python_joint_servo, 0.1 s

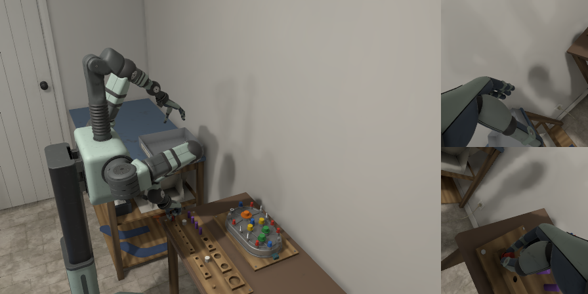R joints 95 -14 45 128 70 55 36, 310 -10 29, -1 0 -100, 94 34 -1, 2, tips 13 28 105, 14 48 106, 6 37 60, -9 34 53. L joints 158 -11 -47 120 -45 -11 -11, 463 334 346, 0 0 -100, -100 0 0, 81, tips 13 10 103, 18 -89 104, 3 -89 105, -11 -90 102. Torso joints 825. Base. Camera -140 -1277 1108, 42 78 -47, 89 -46 3
right.servo_j([1.663, -0.237, 0.789, 2.238, 1.227, 0.953, 0.625])
right.gripper.move(0.002)
right.move_thumb(0.013, 0.028, 0.105)
right.move_index(0.014, 0.048, 0.106)
right.move_middle(0.006, 0.037, 0.060)
right.move_ring(-0.009, 0.034, 0.053)
left.servo_j([2.755, -0.190, -0.823, 2.087, -0.786, -0.185, -0.195])
left.gripper.move(0.081)
left.move_thumb(0.013, 0.010, 0.103)
left.move_index(0.018, -0.089, 0.104)
left.move_middle(0.003, -0.089, 0.105)
left.move_ring(-0.011, -0.090, 0.102)
torso.move(0.825)
base.move(0.000, 0.000, 0.000)

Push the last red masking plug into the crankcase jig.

right.servo_j([1.734, -0.206, 0.838, 2.291, 1.233, 0.906, 0.622])
right.gripper.move(0.001)
right.move_thumb(0.014, 0.036, 0.103)
right.move_index(0.015, 0.040, 0.103)
right.move_middle(0.006, 0.037, 0.057)
right.move_ring(-0.009, 0.034, 0.051)
left.servo_j([2.756, -0.191, -0.823, 2.088, -0.786, -0.185, -0.195])
